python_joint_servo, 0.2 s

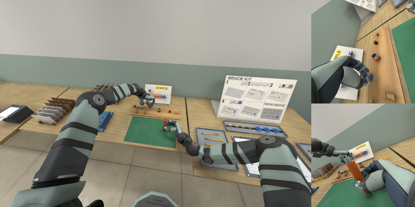R joints 86 32 40 110 -50 35 -25, 512 9 70, 23 94 -23, 97 -24 1, 16, tips 13 25 104, 18 53 105, 3 53 105, -11 51 102. L joints 106 14 32 52 3 -34 -63, 679 133 62, 1 0 -100, -65 76 0, 13, tips 12 -26 105, 20 -51 106, 5 -51 105, -8 -35 50. Torso joints 674. Base. Camera 138 12 611, 71 11 -69, 15 -99 0
right.servo_j([1.502, 0.552, 0.705, 1.927, -0.868, 0.604, -0.434])
right.gripper.move(0.016)
right.move_thumb(0.013, 0.025, 0.104)
right.move_index(0.018, 0.053, 0.105)
right.move_middle(0.003, 0.053, 0.105)
right.move_ring(-0.011, 0.051, 0.102)
left.servo_j([1.841, 0.249, 0.555, 0.915, 0.059, -0.599, -1.097])
left.gripper.move(0.013)
left.move_thumb(0.012, -0.026, 0.105)
left.move_index(0.020, -0.051, 0.106)
left.move_middle(0.005, -0.051, 0.105)
left.move_ring(-0.008, -0.035, 0.050)
torso.move(0.674)
base.move(0.000, 0.000, 0.000)

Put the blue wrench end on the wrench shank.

right.servo_j([1.503, 0.553, 0.706, 1.929, -0.867, 0.604, -0.433])
right.gripper.move(0.001)
right.move_thumb(0.014, 0.047, 0.095)
right.move_index(0.017, 0.040, 0.100)
right.move_middle(0.004, 0.048, 0.103)
right.move_ring(-0.010, 0.047, 0.101)
left.servo_j([1.955, 0.270, 0.550, 1.067, 0.075, -0.573, -1.091])
left.gripper.move(0.000)
left.move_thumb(0.014, -0.031, 0.103)
left.move_index(0.019, -0.047, 0.105)
left.move_middle(0.005, -0.048, 0.104)
left.move_ring(-0.008, -0.035, 0.049)
